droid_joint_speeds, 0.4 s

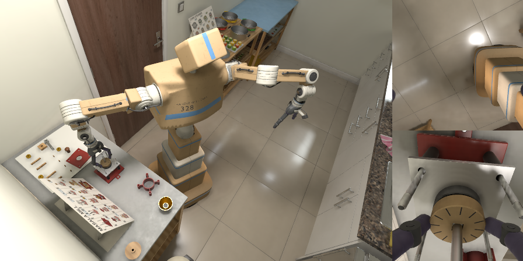R joints -12 104 -108 109 45 8 -34, 9 -545 117, 28 15 -95, -47 88 0, 52, tips 0 -35 146, 0 34 147. L joints 126 -13 104 91 84 34 -76, 385 414 402, 0 0 -100, 0 -100 0, 126, tips 0 75 146, 0 -74 147. Torso joints 643. Base. Camera 765 -502 1305, -48 37 -79, 50 86 10

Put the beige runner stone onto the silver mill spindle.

[0.01, -0.02, 0.01, -0.02, -0.01, -0.01, 0.01, 0.70, 0.000, -0.026, 0.005, 0.000, 0.038, 0.010, 0.00, 0.00, 0.00, 0.00, 0.00, 0.00, 0.00, 0.00, 0.000, 0.000, 0.000, 0.000, 0.000, 0.000, 0.000, 0.000, 0.000, 0.000]
